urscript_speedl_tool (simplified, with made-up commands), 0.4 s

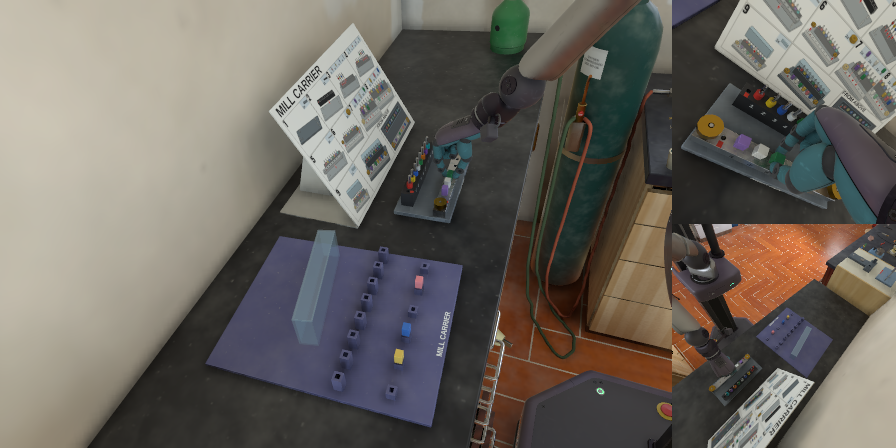R 166 621 801, -1 100 2, -89 -2 46, 1, tips 16 34 124, 17 56 125, 7 45 63, -10 43 56, -22 42 50. Base. Camera 673, -9 68 73, 99 13 0

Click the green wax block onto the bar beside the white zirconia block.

speedl(in_tool([0.000, 0.000, 0.013, 0.00, 0.00, 0.00]), a=5)
rq_move(254)
set_thumb([0.005, 0.046, -0.028])
set_index([0.011, -0.042, -0.029])
set_middle([0.000, 0.000, 0.003])
set_ring([0.000, 0.000, 0.000])
set_little([0.000, 0.000, 0.000])
set_base([0.000, 0.000, 0.000])
